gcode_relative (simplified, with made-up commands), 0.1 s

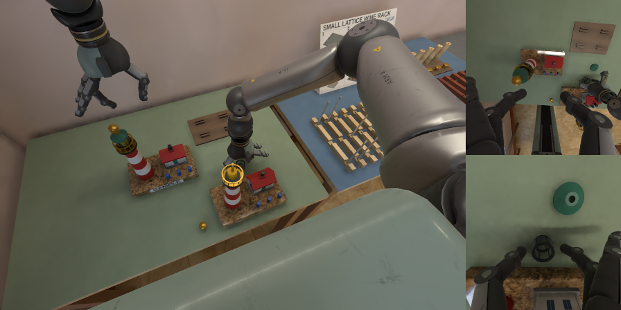R 492 -200 830, 0 -4 -100, 15 -99 4, 55, tips 0 -38 145, 23 101 130, 0 35 147, -23 102 129. L 585 75 1164, 0 1 -100, 0 -100 -1, 55, tips 0 37 145, 23 -102 129, 0 -36 147, -23 -103 129. Base. Head -21 57. Camera 122 -26 1530, 50 -19 -84, -36 -93 0

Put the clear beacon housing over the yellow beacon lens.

T1 G91 G1 X0.0 Y0.0 Z0.0 A0.0 B0.0 C0.0 S53.0
T1 M100 (middle) 0.0 1.2 0.5
T1 M100 (ring) 0.0 0.9 0.1
T2 G91 G1 X-0.1 Y0.3 Z0.0 A0.0 B0.0 C0.0 S56.0
